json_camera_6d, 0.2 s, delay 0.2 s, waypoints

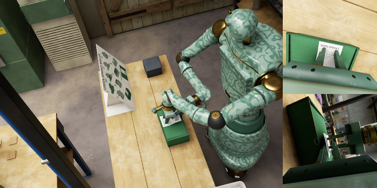R 214 119 1696, -80 57 -19, -24 -58 -78, 17. L 143 150 1695, -2 65 76, -23 -75 63, 28. Base. Camera 2316, -15 -61 -78
{"right": {"position": [0.214, 0.119, 1.696], "rotation": [0.554, 0.574, -0.602, -0.239, -0.584, -0.776], "gripper": 0.017}, "left": {"position": [0.143, 0.150, 1.695], "rotation": [-0.973, 0.161, -0.166, -0.230, -0.746, 0.626], "gripper": 0.028}, "base": [0.000, 0.000, 0.000]}

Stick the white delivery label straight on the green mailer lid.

{"right": {"position": [0.254, 0.109, 1.699], "rotation": [0.554, 0.574, -0.603, -0.237, -0.585, -0.776], "gripper": 0.013}, "left": {"position": [0.144, 0.152, 1.697], "rotation": [-0.973, 0.161, -0.164, -0.229, -0.757, 0.613], "gripper": 0.028}, "base": [0.000, 0.000, 0.000]}
